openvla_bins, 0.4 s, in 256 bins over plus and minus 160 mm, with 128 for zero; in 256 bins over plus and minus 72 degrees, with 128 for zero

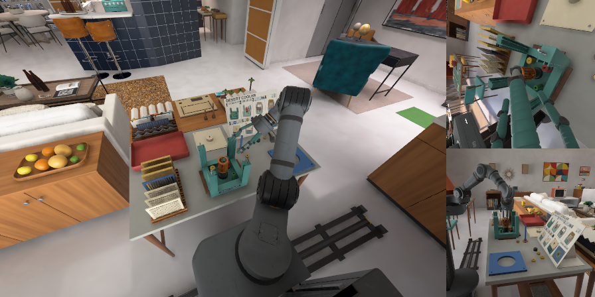R 78 -7 849, -70 64 31, -1 -44 90, 87. Base. Camera 853, 0 -67 -74

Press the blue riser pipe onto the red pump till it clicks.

133 106 133 132 136 121 93 128 128 128
